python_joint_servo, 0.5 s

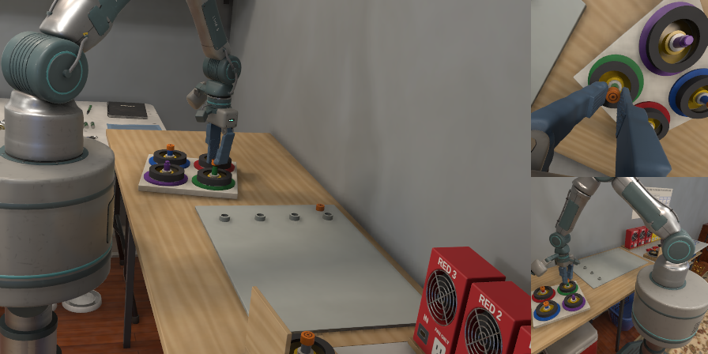R joints -36 44 106 2 30 11, 464 339 85, 0 0 -100, -40 92 0, 20. Torso joints 269. Base. Camera 40 -1373 676, 30 89 -33, 95 -28 11
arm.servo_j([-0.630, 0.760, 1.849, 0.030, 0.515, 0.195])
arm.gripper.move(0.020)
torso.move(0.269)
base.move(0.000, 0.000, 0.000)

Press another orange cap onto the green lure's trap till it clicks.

arm.servo_j([-0.629, 0.783, 1.844, 0.031, 0.496, 0.194])
arm.gripper.move(0.000)
